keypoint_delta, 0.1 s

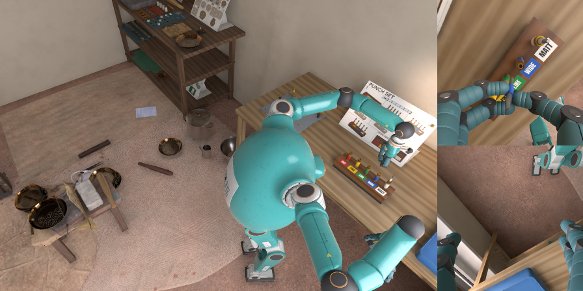R 572 1068 410, 0 100 0, -7 0 100, 126, tips 0 -75 146, 12 74 147, -12 74 147. L 780 1125 890, 3 100 8, -34 8 -94, 0, tips 0 10 130, 12 -9 132, -12 -1 127. Base. Camera 1306, 0 75 66, 100 0 0

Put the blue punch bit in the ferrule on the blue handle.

R500500500 L505517485501501499501501499t500492495i500511493m500501500 B500500500
